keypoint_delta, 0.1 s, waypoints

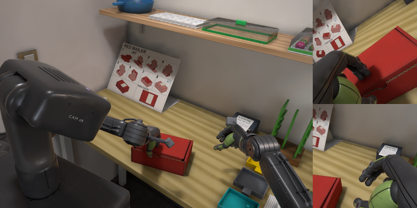R 250 540 689, -47 78 41, 46 -18 87, 31, tips 15 23 124, 23 69 125, 6 70 125, -10 40 66, -21 39 60. L 22 623 737, 6 98 21, -30 22 -93, 38, tips 15 -21 124, 24 -73 126, 6 -74 125, -10 -40 66, -21 -39 60. Base. Camera 715, 3 50 87, 100 -6 0

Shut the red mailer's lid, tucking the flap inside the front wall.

R500499500497502496502500504t500500500m500500500l500500500 L503510508494498486492508479t500500500i500501499m500503500r500500501l500500500 B500500500
